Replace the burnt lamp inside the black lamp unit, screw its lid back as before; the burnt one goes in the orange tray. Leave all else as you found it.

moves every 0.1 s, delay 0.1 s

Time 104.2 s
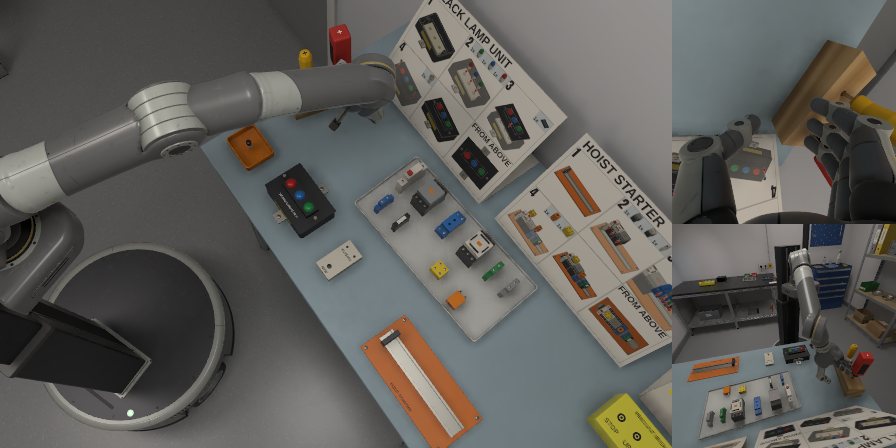C571 R511799431489590542424465555063t500456676i530542678m500541678r470542678e437701361

R502500495
R504497489r500501500
R503487488499501498500
R501477491499503497500r500499499
R500465493499506497500
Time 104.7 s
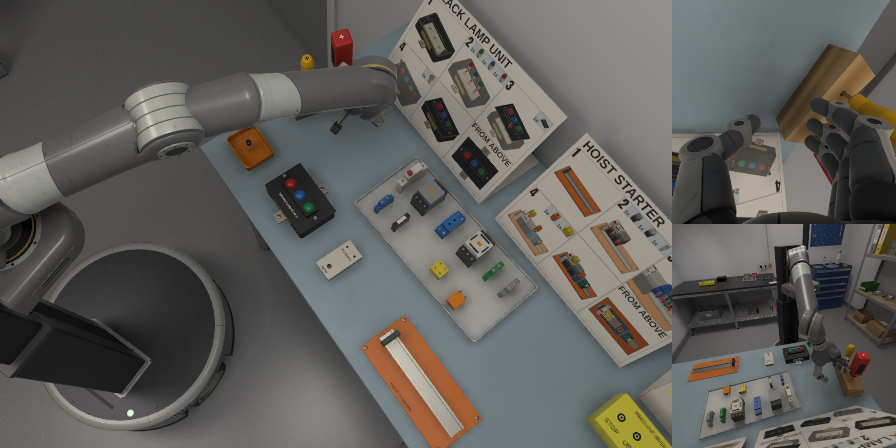C571 R513795428491591541424467556063t500456676i530542678m500541678r470543679e436698359

R500457494499507497500
R499452498498508496500
R496451502498508495500
R494453508498509495500
R492456513497510495500
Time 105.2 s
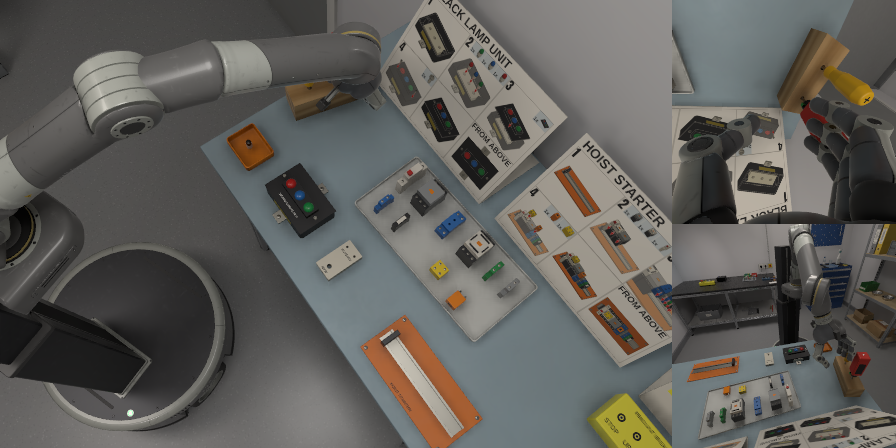C571 R512771426505592539431474568063t500456676i530542678m500541678r470542678e427677357

R489464523497510495500
R487473532496511494500
R486486539495514493500e470488536
R485497542495515492500e470495542
R489510535494516492500
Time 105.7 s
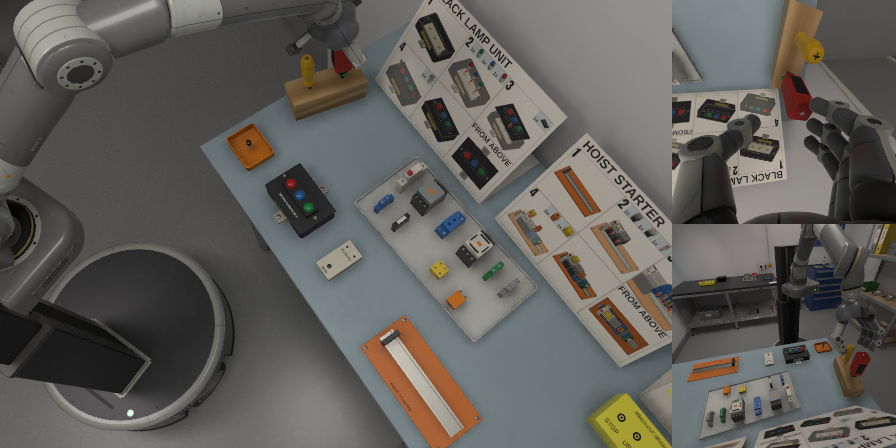C571 R506756442523592530447486584063t500456676i530542678m500541678r470542678e412664368

R495521524494516492500
R499529513495512493500
R500533505496508495500
R500534500498505497500
R500532498499502499500
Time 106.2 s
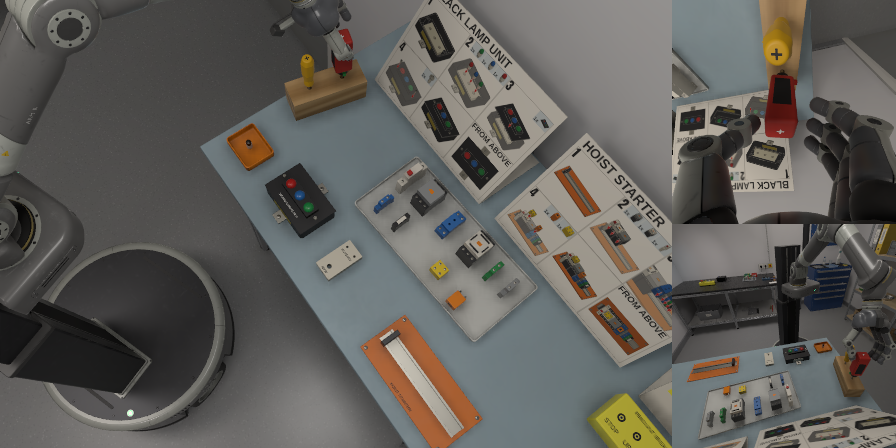C571 R504769451539591515466499594063t500456676i530542678m500541678r470542678e402669387

R500524499
R500515499
R499507499
R499503499
R500500500500501500500
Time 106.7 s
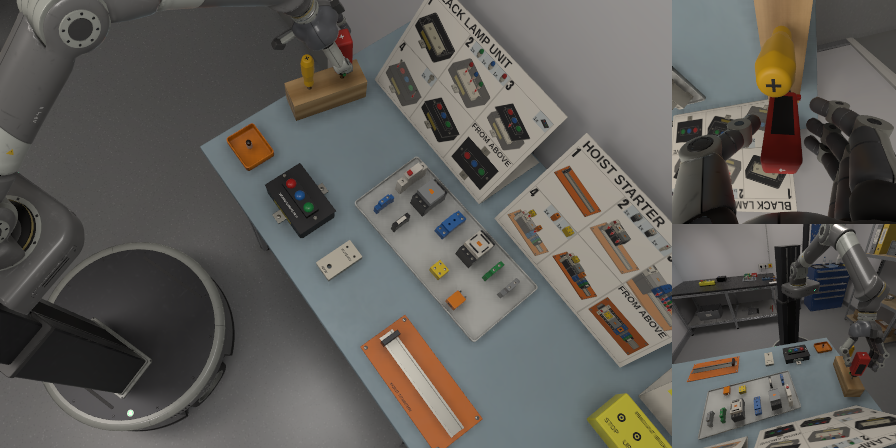C571 R504779451540591514467500594063t500456676i530542678m500541678r470542678e404673390

R500500500
hold
hold
hold
R500499498t500508500i500492500m500492500r500492500
R499499497500500499500t500512500i500488500m500488500r500489500
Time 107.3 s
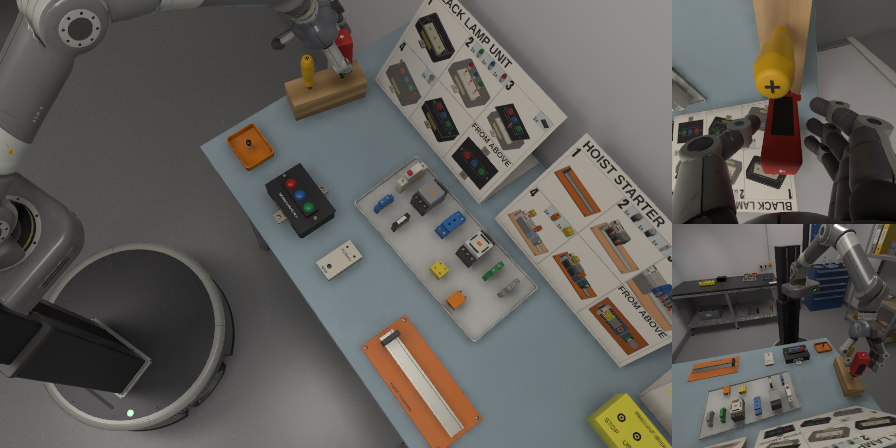C571 R504779451540591514468500595062t500456676i530542678m500541678r470542678e404674390

Rt500512500i500488500m500488500r500488500
Rt500512500i500488500m500488500r500488500
Rt500503499i500498500m500499500r500499500
Rt500511497i500495499m500494499r500496499
Rt500521492i500491497m500488496r500492497
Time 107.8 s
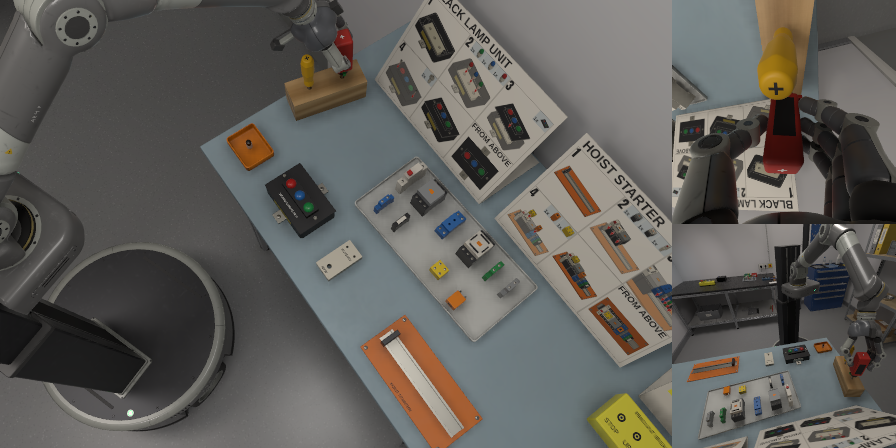C571 R504779450540590514468500595039t500468676i530528678m500530678r470529678e403673390

Rt500528489i500487496m500484495r500487496
Rt500525490m500482494
Rt500526490i500489497m500479494r500485496
Ri500492498m500477494r500484496
Ri500496499
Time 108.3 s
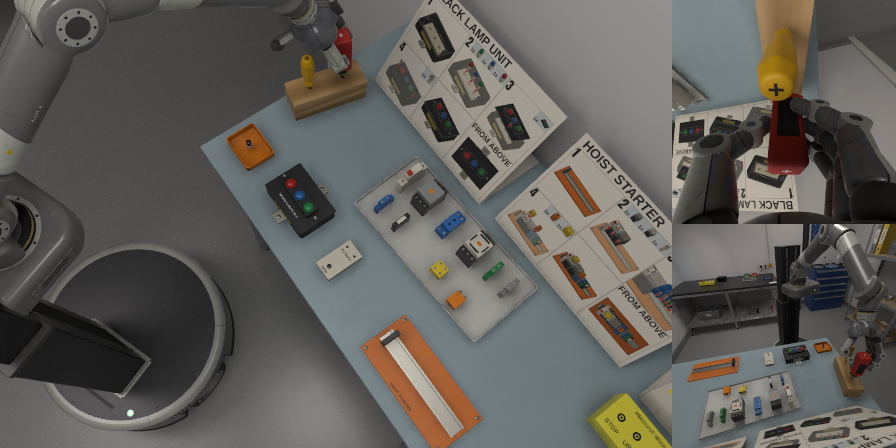C571 R504779450540590514468500595036t500473674i530515674m500532678r470528677e403673390

R500498500t500519493i500501500m500479494r500486496
R500490500t500516495i500504501m500481495r500488497
R499480500t500517495i500503501
R499473500t500521493i500501500m500479494r500486496
R498470500t500524491i500498500m500478494r500485496
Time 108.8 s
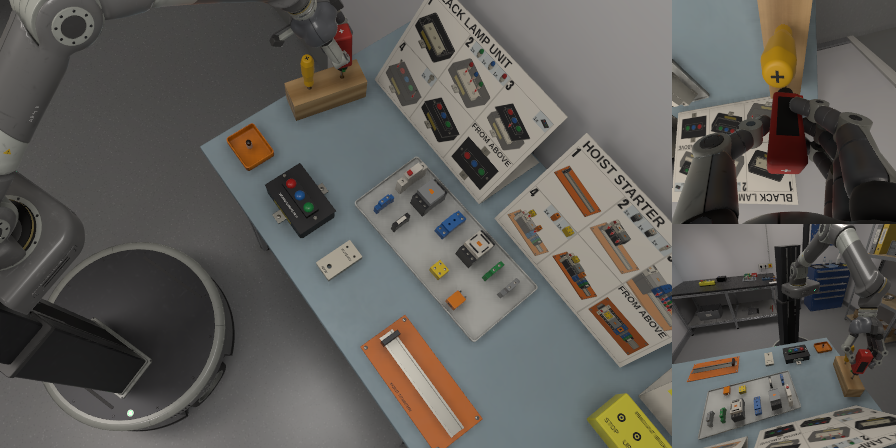C571 R504774450540590514468500595036t500472675i530516675m500531679r470528678e402671389

R499470501t500525490i500497499m500477493r500484495
R499469500t500526490i500496499m500476493
R497475493t500525490
R496480486500501500500
R494483474t500523491i500501500m500477493r500484496
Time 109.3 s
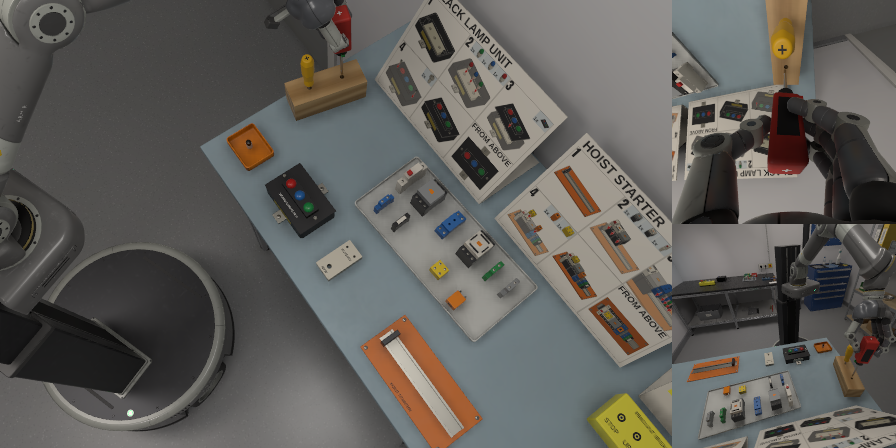C571 R502759448540590514468500595035t500473675i530512674m500532679r470528678e399665385

R491482465500502501500
R487482457500503501500t500522492i500502501r500485496
R484483455t500521493
R481487455500502501500m500478494
R478492455500503501500
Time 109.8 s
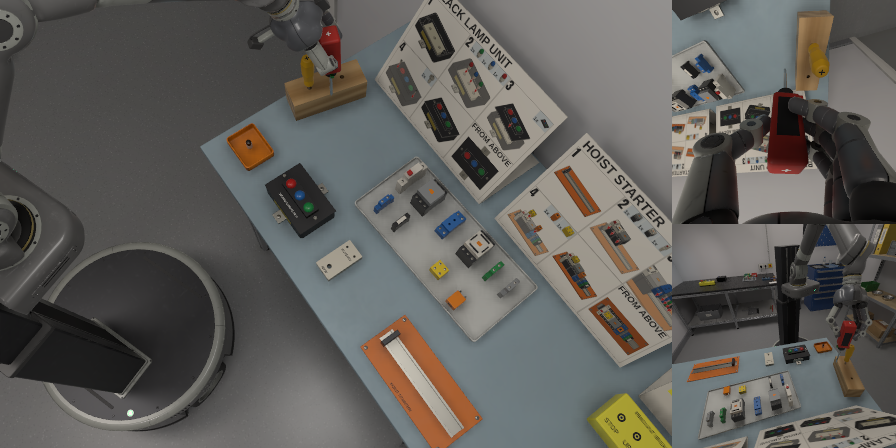C571 R496750427541591513471499596036t500472675i530514674m500531679r470528678e391651373

R475498456500503501500t500521493r500486496
R473503457500503501500
R473507457500503501500t500519493i500501500m500480494r500487496
R473510458500503501500
R475512460t500518494i500502501r500488497
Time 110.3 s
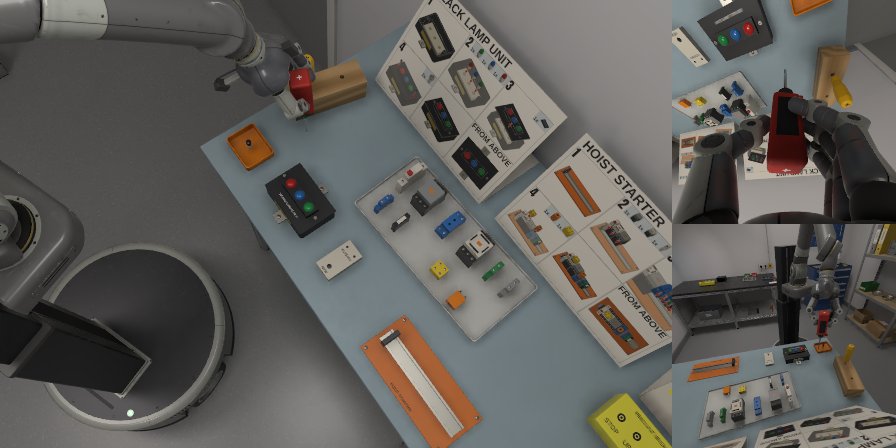C571 R482751403540591512477498597036t500472675i530514674m500531679r470528678e379640358

R478513464499502501500
R482513472
R488511480500502501500
R494509489
R498509496
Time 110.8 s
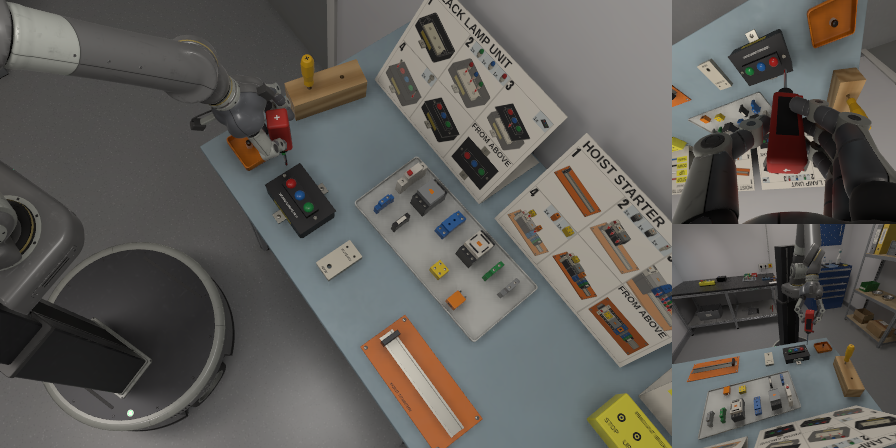C571 R472758387540591510480498598036t500472675i530516675m500531679r470528678e372636349

R499508499
R500507500t500517494m500481494
R500506500
R499506500
R499504500
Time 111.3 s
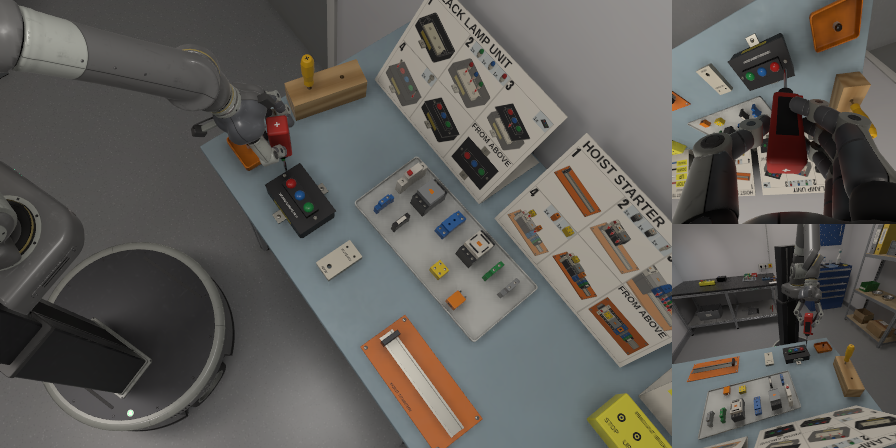C571 R472763386540591510480498598036t500472675i530516675m500531679r470528678e374637351

hold
hold
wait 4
R497502499
R495506499
R496507499
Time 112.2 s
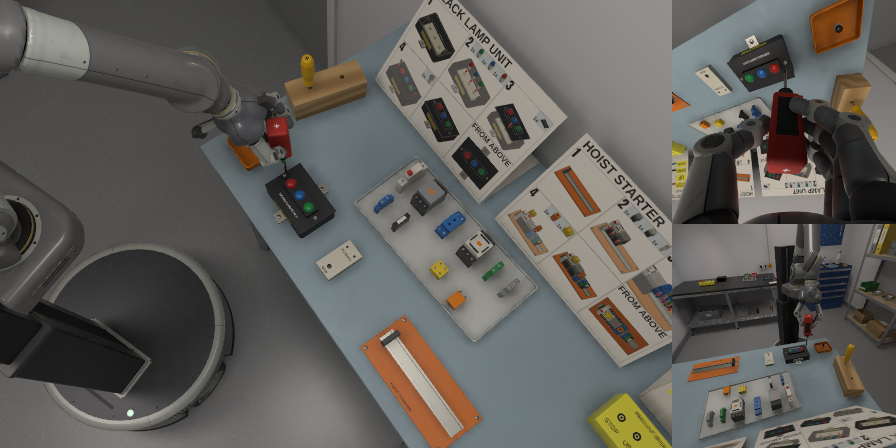C571 R471765386540591510480498598036t500472675i530516675m500531679r470528678e375637351

R499507499
R500506500
R500504500
R499503500
R499503499
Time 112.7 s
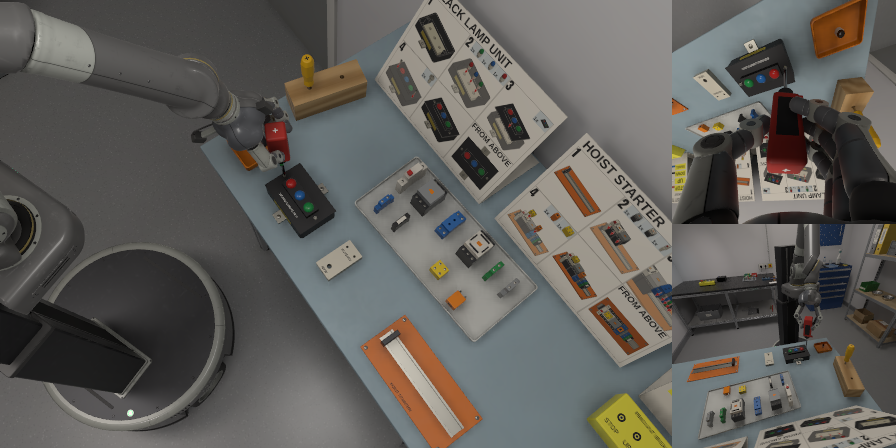C571 R471768386540591510480498598036t500472675i530516675m500531679r470528678e376638352

R500503500
R500504500
R499504500
R499505500
hold
